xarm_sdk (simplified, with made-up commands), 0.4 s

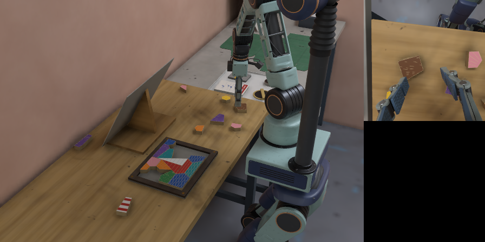R 304 -288 78, 0 1 -100, -37 93 1, 71. Base. Camera -299 1390 1086, 39 -75 -54, -89 -46 -1
arm.set_servo_cartesian([303.9, -288.5, 77.9, 179.4, 0.1, -158.0])
arm.set_gripper_position(439)
base.move(0.0, 0.0, 0.0)

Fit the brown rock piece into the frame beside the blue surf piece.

arm.set_servo_cartesian([295.7, -320.9, 68.5, 179.9, -0.2, -158.1])
base.move(0.2, 0.2, 0.0)
